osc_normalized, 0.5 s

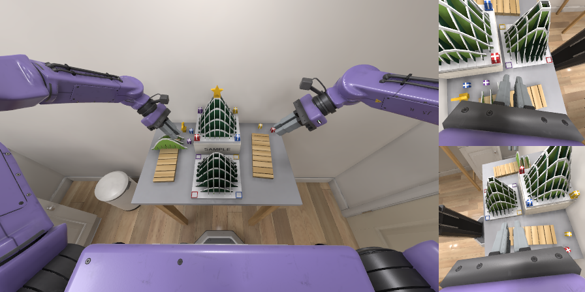R 458 -200 1131, 0 64 -77, 100 0 0, 13. L 506 183 1044, -18 -54 -82, -95 32 0, 13. Base. Head 0 54. Camera 123 1 1501, 58 0 -81, 1 -100 0

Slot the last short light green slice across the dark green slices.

[0.000, 0.000, 0.000, 0.000, 0.000, 0.000, 0.71, 0.169, 0.359, -0.098, 0.004, 0.004, 0.460, 0.71, 0.000, 0.000, 0.000, 0.000, 0.000]
